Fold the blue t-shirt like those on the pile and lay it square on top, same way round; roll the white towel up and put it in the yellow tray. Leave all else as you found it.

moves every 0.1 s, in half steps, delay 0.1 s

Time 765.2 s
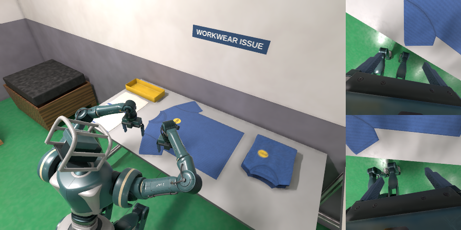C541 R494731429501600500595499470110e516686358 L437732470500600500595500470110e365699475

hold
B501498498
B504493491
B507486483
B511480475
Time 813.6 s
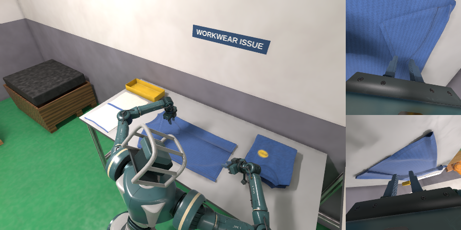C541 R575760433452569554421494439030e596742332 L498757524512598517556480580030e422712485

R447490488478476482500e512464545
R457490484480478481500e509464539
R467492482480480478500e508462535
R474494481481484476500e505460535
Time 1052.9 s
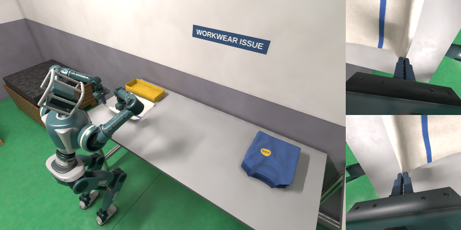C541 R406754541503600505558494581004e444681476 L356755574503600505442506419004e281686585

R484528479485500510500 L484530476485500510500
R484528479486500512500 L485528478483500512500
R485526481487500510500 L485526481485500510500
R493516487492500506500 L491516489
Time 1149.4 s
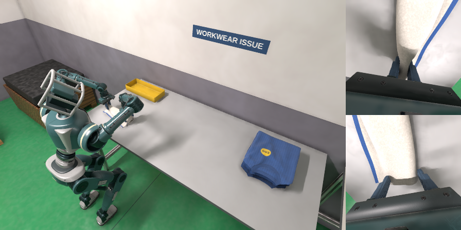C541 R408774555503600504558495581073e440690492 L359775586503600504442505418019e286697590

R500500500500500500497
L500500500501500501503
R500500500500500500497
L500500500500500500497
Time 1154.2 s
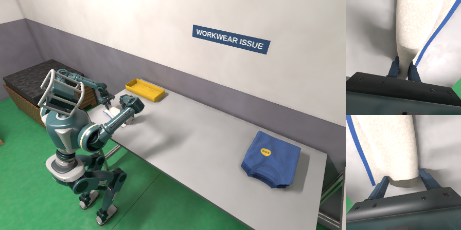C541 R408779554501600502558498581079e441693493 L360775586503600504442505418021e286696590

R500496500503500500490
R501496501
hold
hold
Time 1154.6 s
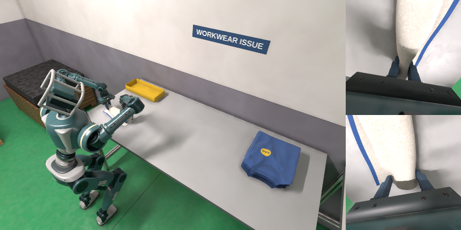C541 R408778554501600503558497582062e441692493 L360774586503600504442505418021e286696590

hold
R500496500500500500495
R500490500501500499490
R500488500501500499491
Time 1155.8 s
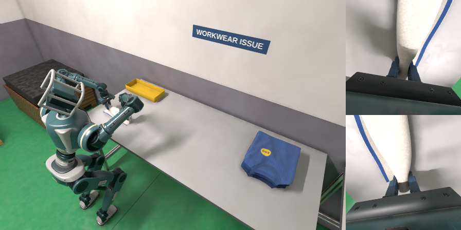C541 R408774555503600505558494581022e440690492 L360775586503600504442505418021e286696590

hold
hold
R500490500 L499490501
R501478501501500499506 L500478503501500499500
R501472501 L501472501
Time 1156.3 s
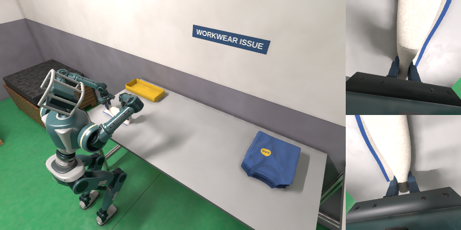C541 R408773555503600504558495581022e440689491 L359774586503600504442505418021e286696590

R501474501 L501474501
R501474501 L501474501501500499500
R502474504501500499500 L502472504
R503468511504498496500 L503466511504500498500
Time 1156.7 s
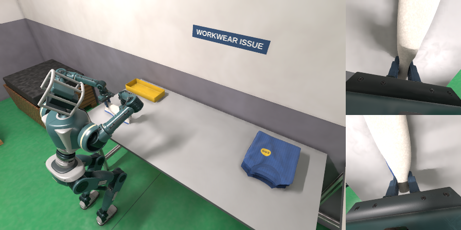C541 R408767555503600505558494581023e440687490 L360768586504600505442507418021e284694589

R505462518506498497500e489480497 L505462518506500497500e494480492
R505458524506500497500 L506460522507500496500
R505458524507502496500 L505458524507500496500
R506458522507500496500 L505458524507500496500
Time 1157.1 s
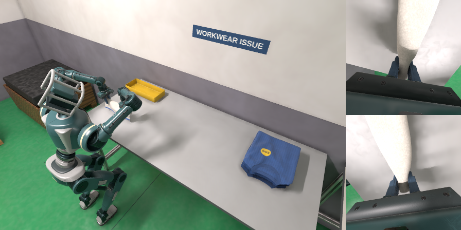C541 R409758559506599509558489581023e438683489 L361759591507599510443512419021e282690587

R506460525507500496500 L506458525507500496500
R511466532507500493500 L509464534508500494500
R514472541510500493500 L512470542508500494500
R515474545510500493500e482492513 L515474545510500493500e501492496
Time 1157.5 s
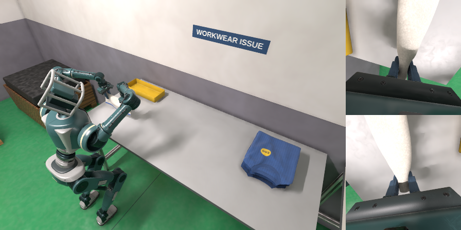C541 R411751564510599514557483580023e436681490 L362751596510598514443518420021e282689586

R517474546510500493500e481492515 L515474545510500493500
R517474546511500491500e483494515 L515472545511500494500
R517476546513500493500e485498516 L517474546513500493500
R522480555513500493500e484504523 L521480556513500490500
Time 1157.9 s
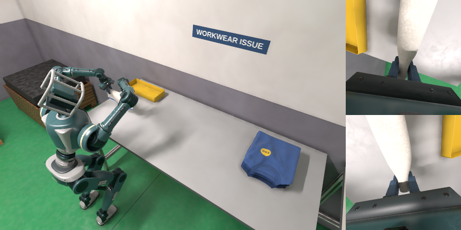C541 R414745574515597521556474579023e432680493 L365745606515597521444526421021e282688586

R527486564513500490500e482512530 L526486566513500490500
R530490570513500490500e481516534 L530490570514500491500
R528490566514500491500e481514532 L527490564514500491500
R518494539 L515492539
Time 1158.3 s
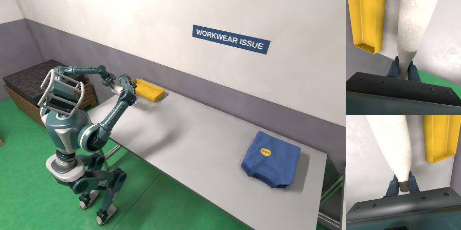C541 R419741588521593530554464576023e428682499 L371742619521593530446537424021e286689586

R506498514
L501498501
hold
L500500500
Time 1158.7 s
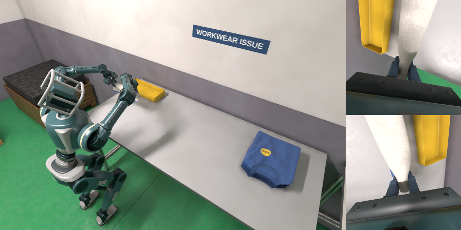C541 R422740593523591533553459575022e427684502 L373741624523592533447540425021e287689587

hold
hold
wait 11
B507499503
B521498507
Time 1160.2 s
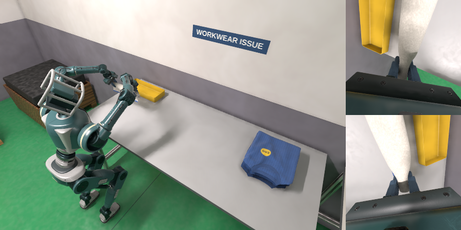C541 R422740593523591533553459575022e427684502 L373741624524591533447540425021e287689587

B536497512
B544496515
B542496514
B530497510
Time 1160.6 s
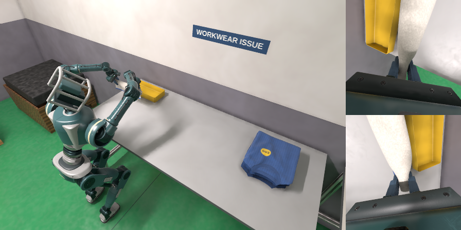C541 R428741609522591534550460577022e437684520 L378741638522591534450540423021e294689599

B513499505
hold
hold
hold
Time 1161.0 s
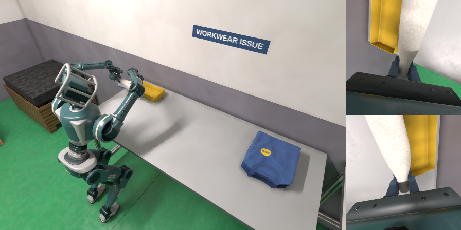C541 R429740614522591534549459577022e439684523 L379741643522591534451540423021e295689601

hold
hold
hold
hold
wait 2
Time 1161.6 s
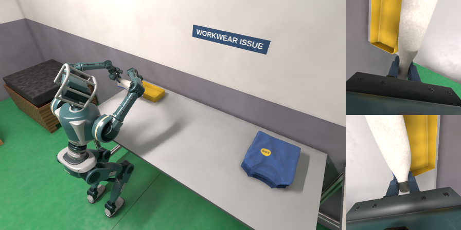C541 R429740614522591534549459577022e439684523 L379741643522591534451540423021e295689601

R520500517506502497500 L523500519507502496500
R542500532511506491500 L546502541513506493500
R550502540513508490500 L556504548514508491500
R549502541514506491500 L553502548514506491500
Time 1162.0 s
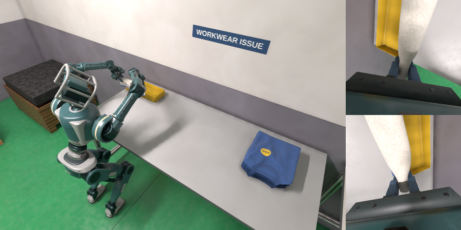C541 R435741619526589538550454574022e439685524 L385741648526589538450546427021e299690602

R543508544515504490500e492516517 L545506551515504490500e537512505
R542512549517502488500e488518521 L541512553517502488500
R538514553515500487500e486526523 L537514554517500488500
R538516553515500490500e486532526 L535516553515500490500
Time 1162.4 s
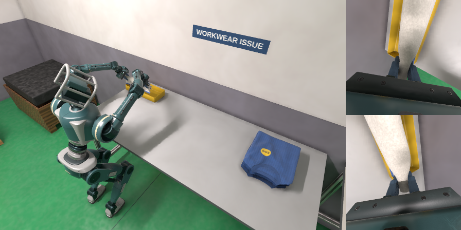C541 R445743630534581548546441566022e436691529 L396744661534581548453559434021e309695603

R538516553515500490500 L535514553517500488500
R537516552517500488500 L537514552517500488500
R531520543514500488500e496546521 L532518545515500490500
R528524535513500490500 L523524536514500491500
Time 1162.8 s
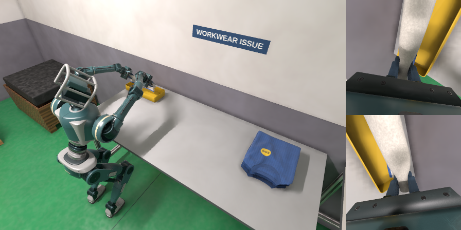C541 R452746640540573556542432560022e434697534 L403747671540573555458568440021e314700604

R525528532513500493500 L522526532513500493500
R522528532513500493500 L521528533513500493500
R523528531511500491500 L522528532513500490500
R522524529511500491500 L519524529511500491500
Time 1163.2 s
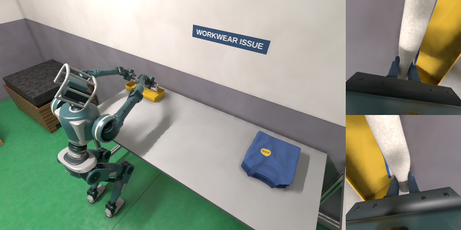C541 R457752647543566562538425553021e433707538 L408753678544566562462576447021e320706605

R513514518 L512514517507500496500
L503504506
L499498501
hold
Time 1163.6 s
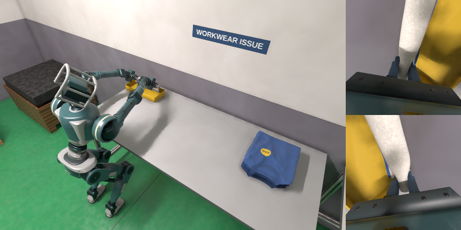C541 R459754650545562564536421551021e430712540 L411755681546562564464579450021e323710605

hold
hold
hold
hold
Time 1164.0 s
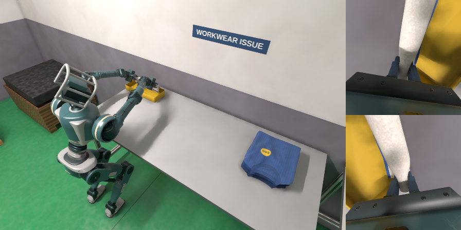C541 R459754650545562564536421551021e430712540 L411755681546562564464579450021e323710605

hold
hold
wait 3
R501512501499500501500 L501510501499498501500
R503522503496500502500 L502522504497498503500
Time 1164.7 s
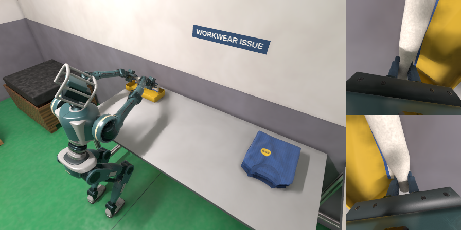C541 R459754650545562564536421551021e430712540 L411755681546562564464579450021e323710605

R502526504494500503500 L502528504494500503500
R500524503494500503500 L501524501494500503500
R500522500493500504500 L500520500493500504500
R499520499493500504500 L499520499494500506500
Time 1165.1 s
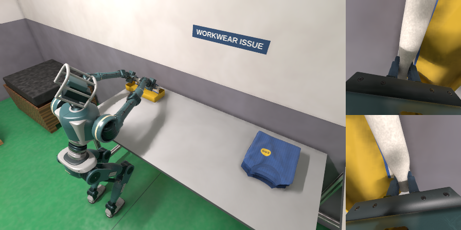C541 R460759651544565562537424553021e427718542 L411760681544565562463576447021e326713604

R494518497492500506500 L497518497493500504500
R493518493493500507500e442536517 L497516494493500504500
R494518492494500506500e473520508 L496516493493500504500
R496516490493502504500e511498497 L496514493494500506500e506498497
